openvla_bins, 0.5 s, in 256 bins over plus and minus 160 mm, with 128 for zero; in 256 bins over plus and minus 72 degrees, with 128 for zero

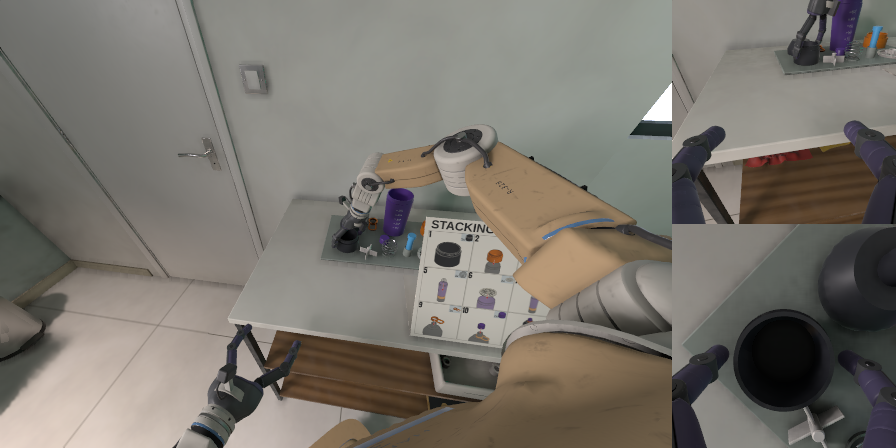R 41 49 780, -18 58 80, 82 -36 45, 95, tips 0 -56 146, 0 56 147. L -144 251 492, 29 -40 87, 96 19 -23, 104, tips 0 61 146, 0 -60 147. Base. Head -33 39. Camera 576, 0 -78 -63

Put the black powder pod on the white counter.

128 128 128 128 128 128 146 128 138 128 128 118 128 128 128 128 128 128 128 211 128 128 128 128 128 128 128 128 128 128 128
